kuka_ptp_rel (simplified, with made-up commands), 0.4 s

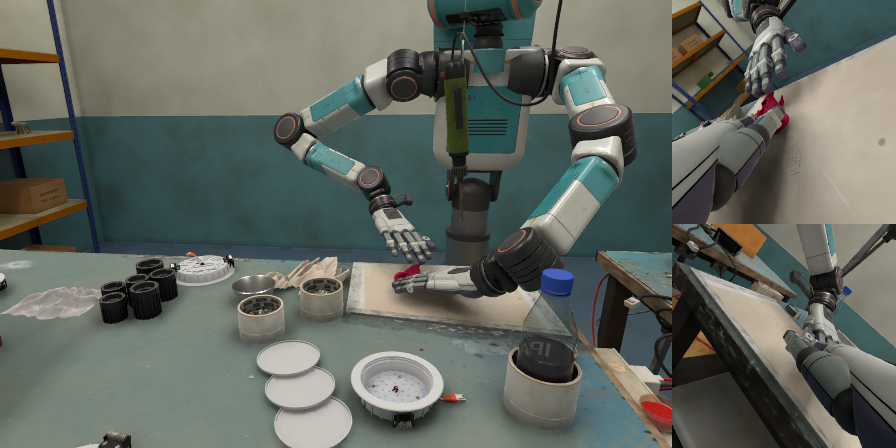R joints -32 63 -22 139 -16 -34 57, 289 -185 774, 25 11 -96, 87 40 28, 27, tips 55 104 75, 27 141 91, 4 150 97, -17 142 93, -40 120 81. L joints 75 -3 -113 39 -30 70 69, 471 -123 750, -15 -18 -97, 64 73 -23, 26, tips 56 -104 74, 27 -140 92, 4 -150 97, -18 -142 92, -40 -120 81. Torso joints 390. Camera 1183 -224 1148, -95 -12 -30, -13 99 -1

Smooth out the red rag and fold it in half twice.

R: PTP_REL {A1 1.75, A2 -1.88, A3 -1.47, A4 -3.69, A5 -0.18, A6 2.43, A7 -0.87}
L: PTP_REL {A1 -0.01, A2 -0.01, A3 0.00, A4 -0.05, A5 0.01, A6 0.03, A7 -0.02}
L: GRIP(10.8)
